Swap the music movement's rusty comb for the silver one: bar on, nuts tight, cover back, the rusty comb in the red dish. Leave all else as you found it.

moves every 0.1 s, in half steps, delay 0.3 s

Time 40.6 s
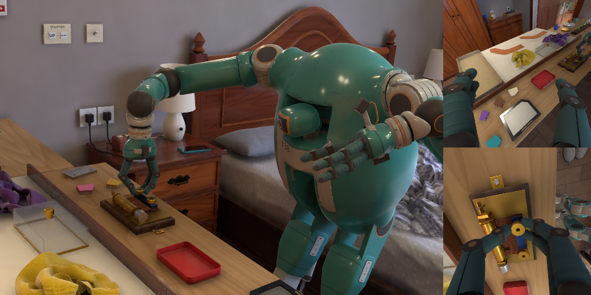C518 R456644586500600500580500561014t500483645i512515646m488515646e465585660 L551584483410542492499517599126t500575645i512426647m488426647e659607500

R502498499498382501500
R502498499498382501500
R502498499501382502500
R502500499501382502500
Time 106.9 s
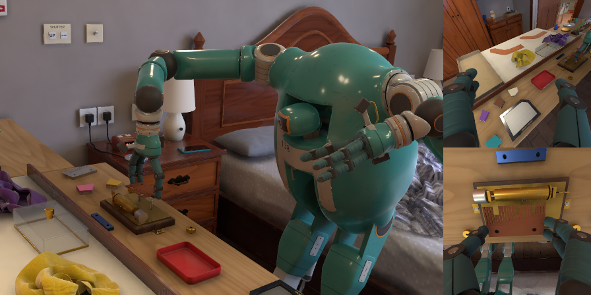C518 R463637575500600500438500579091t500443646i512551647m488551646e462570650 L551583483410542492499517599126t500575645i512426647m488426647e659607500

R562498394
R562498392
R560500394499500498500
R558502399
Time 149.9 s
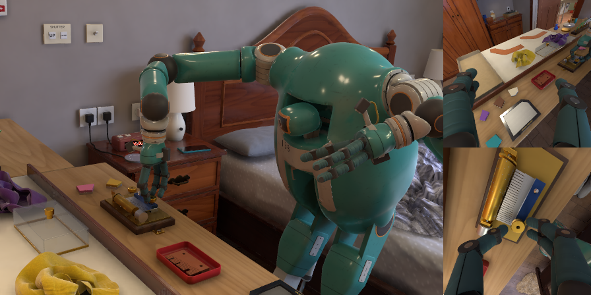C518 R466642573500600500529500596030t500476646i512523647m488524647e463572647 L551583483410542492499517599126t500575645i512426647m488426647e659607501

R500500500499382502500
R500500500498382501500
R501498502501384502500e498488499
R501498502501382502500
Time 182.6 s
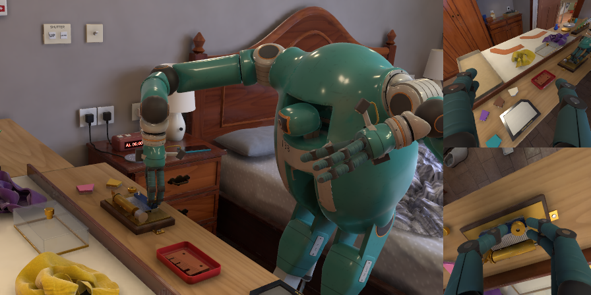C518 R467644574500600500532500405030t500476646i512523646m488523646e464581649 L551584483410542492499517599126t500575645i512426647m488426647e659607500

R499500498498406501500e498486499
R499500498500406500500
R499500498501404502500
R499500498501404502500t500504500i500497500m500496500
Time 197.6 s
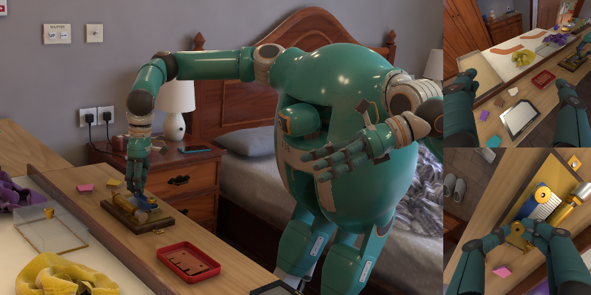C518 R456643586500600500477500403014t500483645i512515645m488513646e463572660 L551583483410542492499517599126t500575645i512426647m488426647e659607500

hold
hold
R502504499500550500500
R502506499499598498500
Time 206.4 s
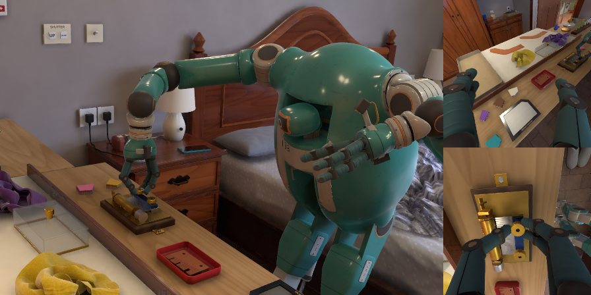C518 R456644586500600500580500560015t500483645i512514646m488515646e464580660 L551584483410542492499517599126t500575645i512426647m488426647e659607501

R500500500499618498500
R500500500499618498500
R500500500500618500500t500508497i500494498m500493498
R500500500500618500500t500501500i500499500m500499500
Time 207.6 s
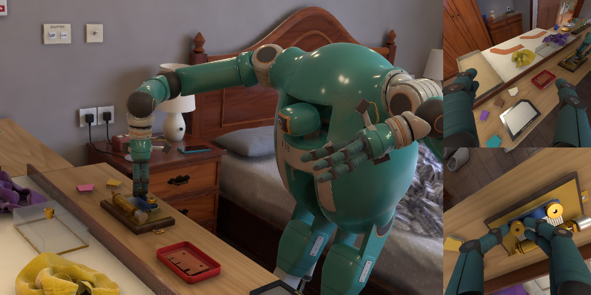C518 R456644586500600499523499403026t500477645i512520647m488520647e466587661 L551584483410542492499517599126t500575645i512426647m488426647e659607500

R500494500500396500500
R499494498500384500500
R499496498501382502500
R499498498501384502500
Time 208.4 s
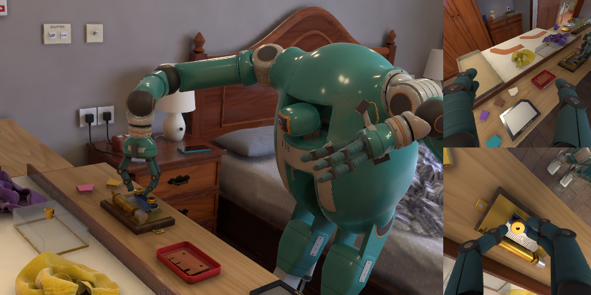C518 R456643586500600500600500490030t500476645i512523647m488523647e465583660 L551584483410542492499517599126t500575645i512426647m488426647e659607501

R501500498499382502500
R502500499501382502500
R502500499500382500500
R502500499500382500500
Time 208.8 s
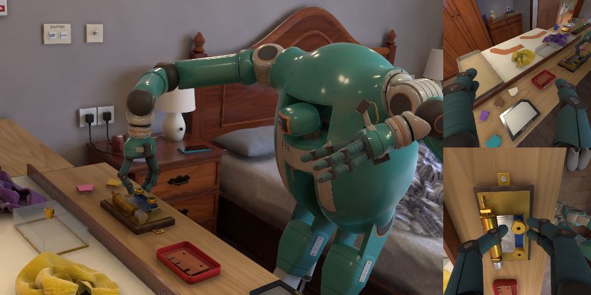C518 R456643585500600500570500571030t500476645i512523647m488523647e464580660 L551584483410542492499517599126t500575645i512426647m488426647e659607501

R502500499501382502500e498484501
R500500500499382502500
R500500500500382500500
R501500502500382500500
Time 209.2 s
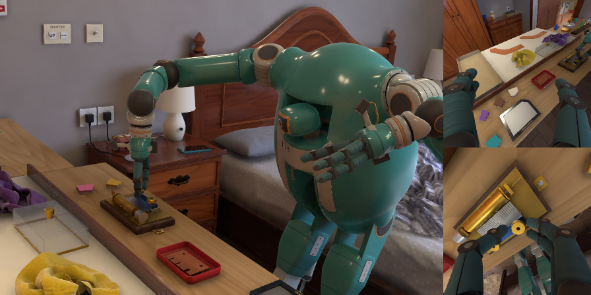C518 R457643585500600500488500599030t500476645i512523647m488523647e464578660 L551584483410542492499517599126t500575645i512426647m488426647e659607500

R501498502501382502500
R501500502501384502500
R502500499500382500500
R500502500500382500500
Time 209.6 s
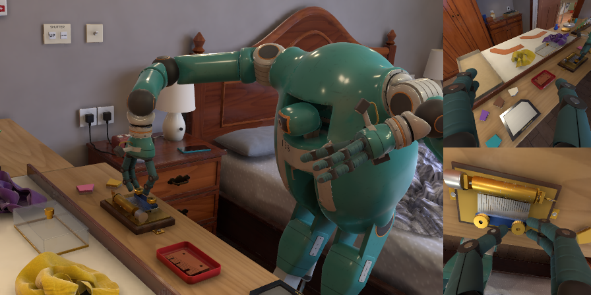C518 R457643586500600500415500552030t500476645i512523647m488523647e463576660 L551584483410542492499517599126t500575645i512426647m488426647e659607501

R499502502499382502500
R499502502499382502500
R500502500501382502500t500505500i500495500m500495500
R500504500500382500500
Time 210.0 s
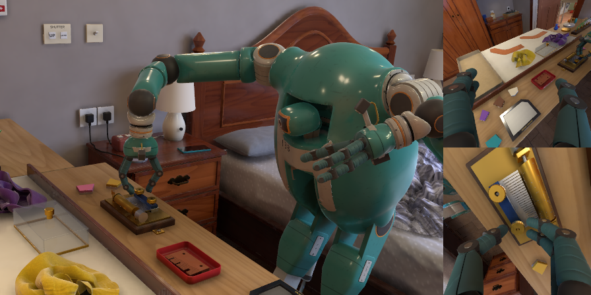C518 R457643586500600500406500466030t500476645i512523647m488523647e463575660 L551584483410542492499517599126t500575645i512426647m488426647e659607501

R498504501500404500500t500505500i500495500m500495500
R498502501500452500500t500505500i500495500m500494500
Rt500499500i500495500m500494500
Rt500499500i500495500m500494500
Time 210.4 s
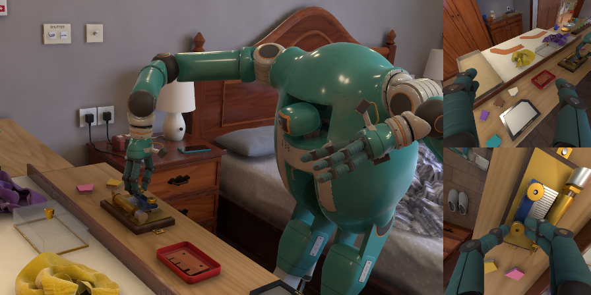C518 R457644586500600500465500406023t500480645i512520647m488520647e463574660 L551584483410542492499517599126t500575645i512426647m488426647e659607501

Rt500501500i500499500m500499500
R500500500500522500500t500510497i500496498m500496498
R502500501500568500500t500516494i500492496m500492496
R502500499500604500500t500520492i500488495m500487494
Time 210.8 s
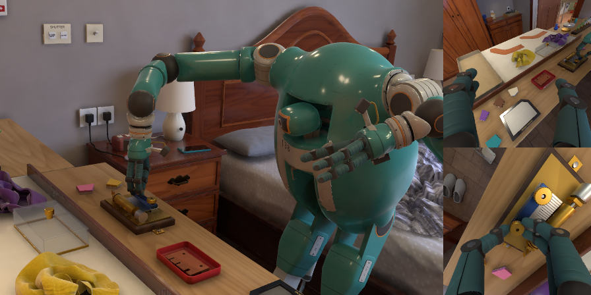C518 R456644586500600500477500403019t500479646i512516647m488515647e463574660 L551584483410542492499517599126t500575645i512426647m488426647e659607501

R501500498499616498500t500514495i500491497m500490496e499500498
R501500498499618498500t500513495
R501500498499618498500t500515494i500490496m500489496
R501500498499618498500t500516493i500489496m500488495
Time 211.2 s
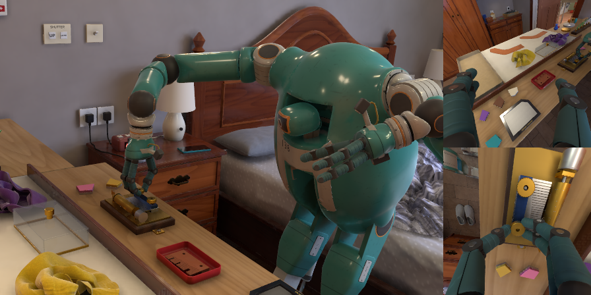C518 R457644586500600500437500422015t500482645i512515646m488515646e463574660 L551584483410542492499517599126t500575645i512426647m488426647e659607501

R499500498501618498500t500517493i500488496m500487495
R499500496501618498500
R499500496500618500500t500515494i500490496m500488496
R499500498500618500500t500516493i500489496m500487495
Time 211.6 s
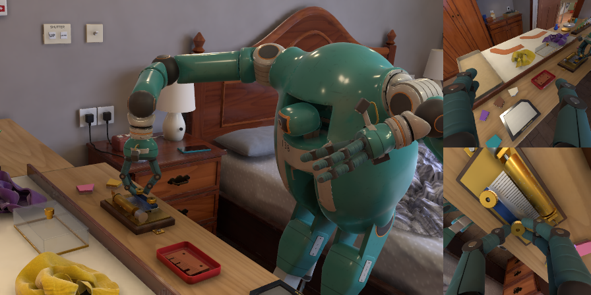C518 R457644586500600500401500512015t500482645i512515646m488515646e463575660 L551583483410542492499517599126t500575645i512426647m488426647e659607501

R499500498499618498500t500517493
R498500499499618498500
R498500499500618500500i500488495
R498500499500618500500
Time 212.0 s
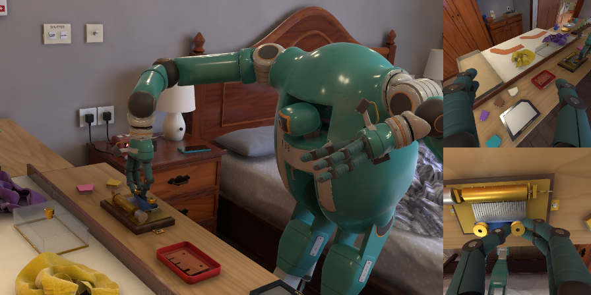C518 R457644586500600500447500585015t500483645i512515646m488515647e464577660 L551583483410542492499517599126t500575645i512426647m488426647e659607501

R498500499499618498500
R498500501499618498500
R498500501500618500500e500502500
R498500501500618500500
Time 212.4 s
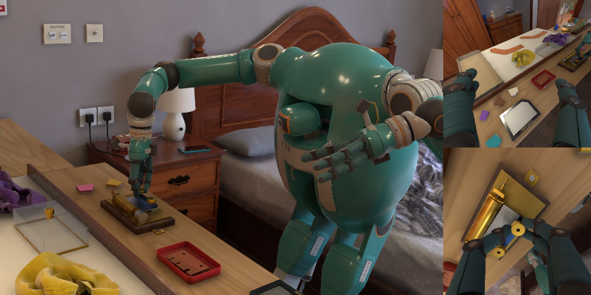C518 R456644585500600500533500594015t500483645i512515646m488515647e464580660 L551584483410542492499517599126t500575645i512426647m488426647e659607501

R498500501499618498500t500514494i500489496m500488495
R498500501499618498500t500516493i500487495m500486494
R501500502500620500500
R501500502500618500500
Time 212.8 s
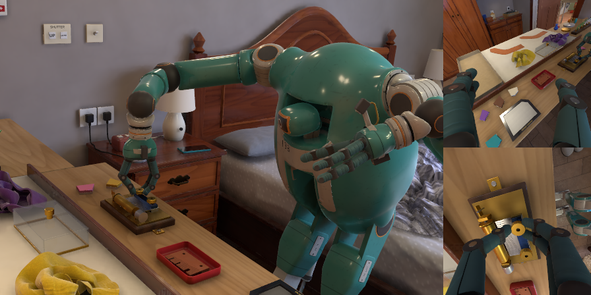C518 R456644586500600500594500533015t500483645i512515646m488515647e464581660 L551584483410542492499517599126t500575645i512426647m488426647e659607501

R500500500499618498500m500487495
R500500500499618498500t500509497i500493498m500493498
R501500502499618498500t500501500i500499500m500499500
R500500500499596498500t500499500i500501500m500501500
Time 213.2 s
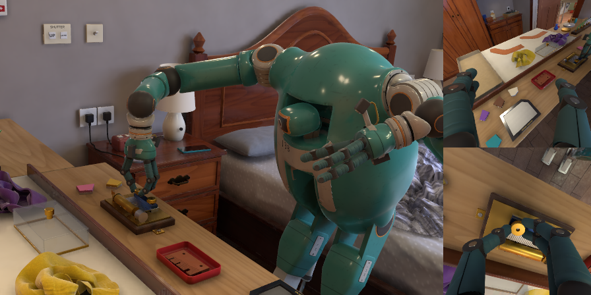C518 R456644586500600500585500447015t500483645i512515646m488515646e465584660 L551584483410542492499517599126t500575645i512426647m488426647e659607500

R500500500502550499500t500498500i500503500m500502500
Rt500497499i500504499m500504499
Rt500495500i500506500m500507500
Rt500495500m500506500
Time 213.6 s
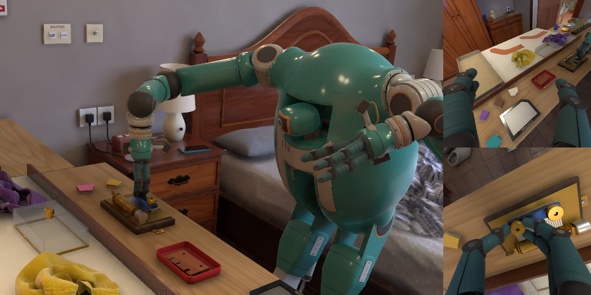C518 R456644586500600499529499404018t500481646i512516647m488516647e466587661 L551584483410542492499517599126t500575645i512426647m488426647e659607500

Rt500497500
R500500500500478500500
R500498500500430500500
R500496500498396501500
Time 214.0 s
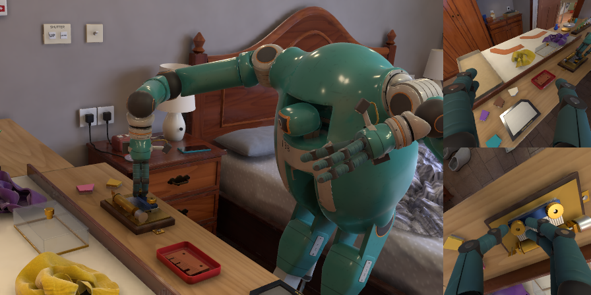C518 R456644586500600500523500403029t500476646i512522646m488522647e466587660 L551584483410542492499517599126t500575645i512426647m488426647e659607500

R499496498498384501500
R499494498501382502500
R499496498501382502500
R499498498501382502500
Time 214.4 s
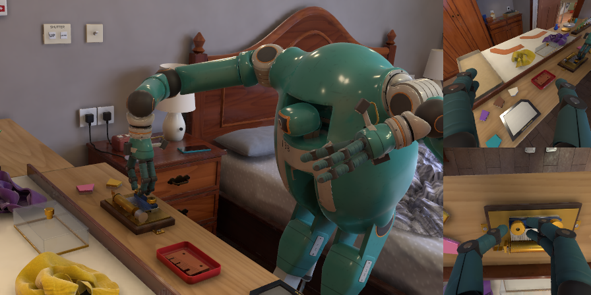C518 R456644586500600500572499430030t500476645i512523646m488523647e465585661 L551584483410542492499517599126t500575645i512426647m488426647e659607500

R499498498501382502500
R500500500500382500500
R500500500500382500500
R499500498499382502500
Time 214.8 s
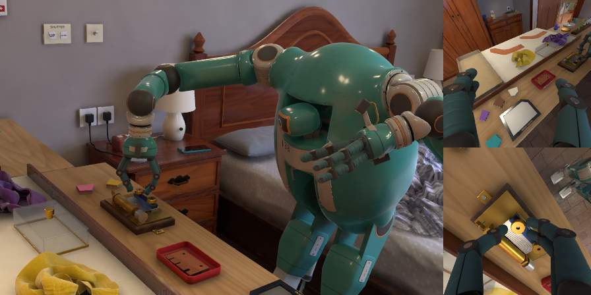C518 R456643586500600500599500513030t500476645i512523646m488523647e465582660 L551584483410542492499517599126t500575645i512426647m488426647e659607501

R501500498499382502500
R502500499501382502500
R502498499500382500500
R502500499500382500500
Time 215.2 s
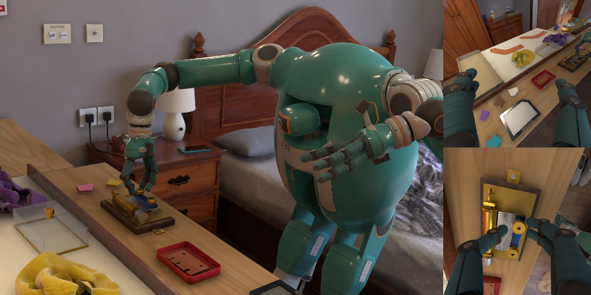C518 R456643585500600500552500585030t500476645i512523646m488523647e464580660 L551584483410542492499517599126t500575645i512426647m488426647e659607501

R501500502501382502500
R501500502501384502500
R502500501501384502500e498484501
R500500500500382500500
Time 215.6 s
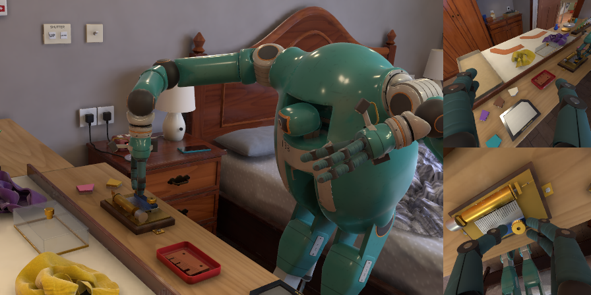C518 R456643585500600500466500594030t500476645i512523646m488523647e464578660 L551584483410542492499517599126t500575645i512426647m488426647e659607501

R500498500500382500500
R501502502500382500500
R501502502499382502500
R500502500499382502500
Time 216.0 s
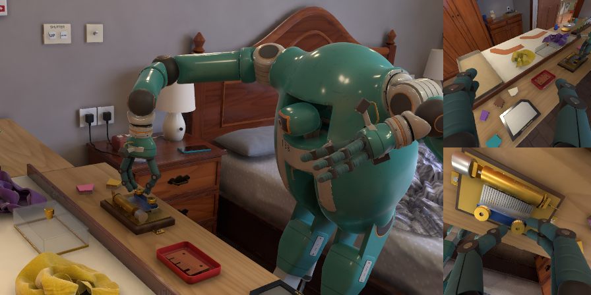C518 R457643586500600500410500543030t500476645i512523646m488523647e463575660 L551583483410542492499517599126t500575645i512426647m488426647e659607501

R500502500501382502500
R498502501500382500500t500505500i500495500m500495500
R499504502500382500500
R499504502501406502500m500495500
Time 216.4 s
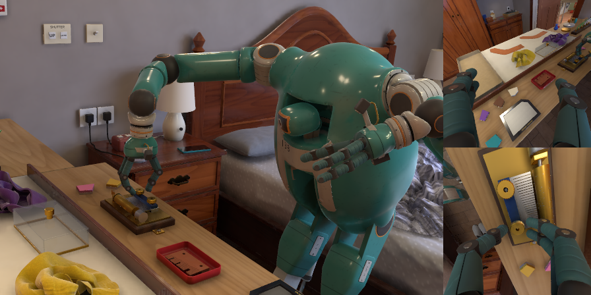C518 R457643586500600500416500446030t500476645i512523646m488523647e463574660 L551584483410542492499517599126t500575645i512426647m488426647e659607501

R500502500500452500500t500505500i500495500m500494500
R499500498500486500500t500505500i500495500m500495500
Rt500499500m500495500
Rt500501500i500499500m500499500
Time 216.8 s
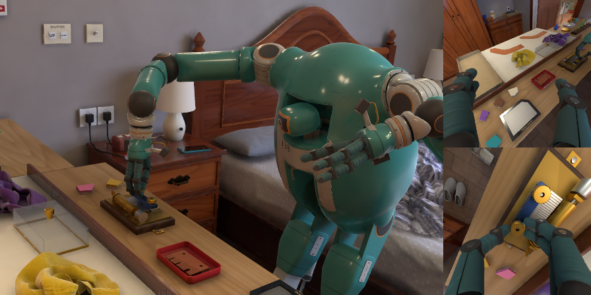C518 R456644586500600500475500403021t500480645i512518646m488519647e463574660 L551584483410542492499517599126t500575645i512426647m488426647e659607501

R500500500500524500500t500508497i500496498m500495498
R500500500500570500500t500516494i500492496m500491496
R502500499499604498500t500519492i500488495m500487494
R502500499499616498500
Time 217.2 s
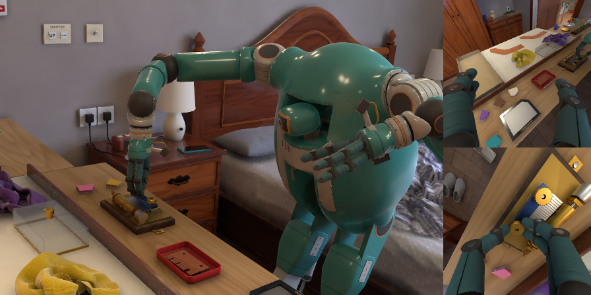C518 R456644586500600500475500403019t500480646i512516647m488516647e463574660 L551584483410542492499517599126t500575645i512426647m488426647e659607501

R501500498499618498500
R501498498500618500500i500488496e499500498
R499498498500618500500
R499500498499616498500
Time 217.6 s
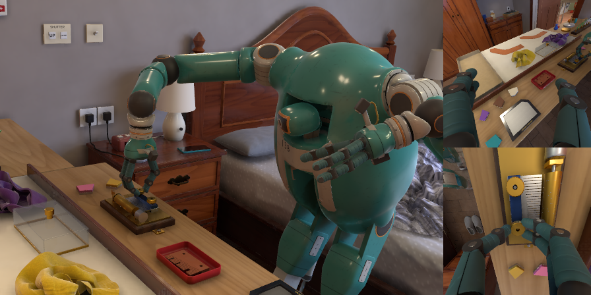C518 R457644586500600500415500448015t500483645i512515646m488515646e463575660 L551584483410542492499517599126t500575645i512426647m488426647e659607501

R499500498499618498500
R499500498499618498500
R499500498499618498500
R499500498499618498500
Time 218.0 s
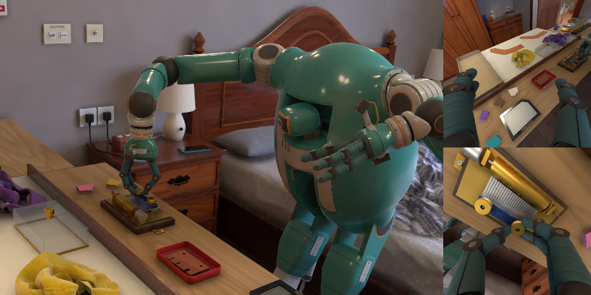C518 R457644586500600500406500533015t500483645i512515646m488515646e463576660 L551583483410542492499517599126t500575645i512426647m488426647e659607501

R498500499499618498500
R498500499501618498500
R498500499502618499500
R498500499500618500500
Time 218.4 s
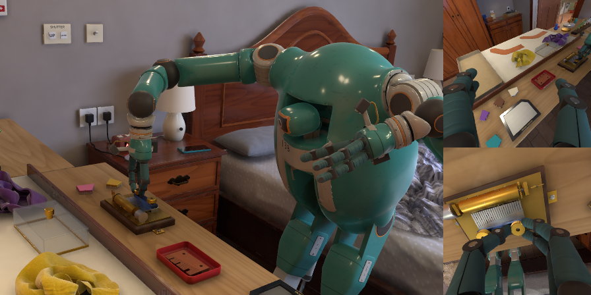C518 R457644586500600499467501595015t500483645i512515646m488515646e464578660 L551584483410542492499517599126t500575645i512426647m488426647e659607501

R498500501500618500500
R498500501499618498500e501504502
R498500501499618498500
R498500501500618500500
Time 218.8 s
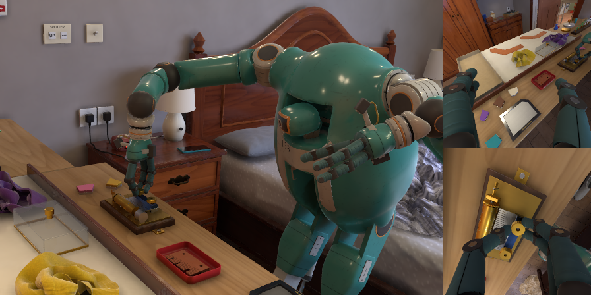C518 R456644586500600500553500585015t500483645i512515646m488515646e464580660 L551584483410542492499517599126t500575645i512426647m488426647e659607501

R500500500500618500500
R500500500500618500500
R500500500499618498500
R500500500499618498500
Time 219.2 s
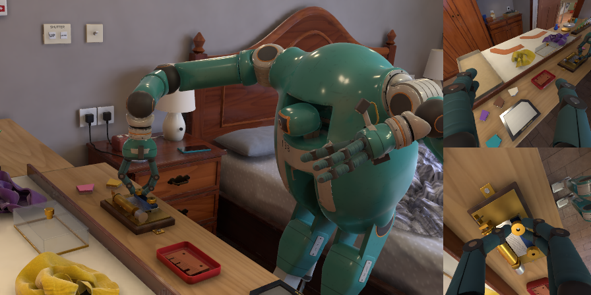C518 R456644586500600500599500511015t500483645i512515646m488515646e465582660 L551584483410542492499517599126t500575645i512426647m488426647e659607500

R500500500500618500500t500509497i500493498m500493498
R500500500500618500500t500501500i500499500m500499500
R500500500499596498500t500499500i500501500m500501500
R500500500500548500500t500498500i500503500m500503500
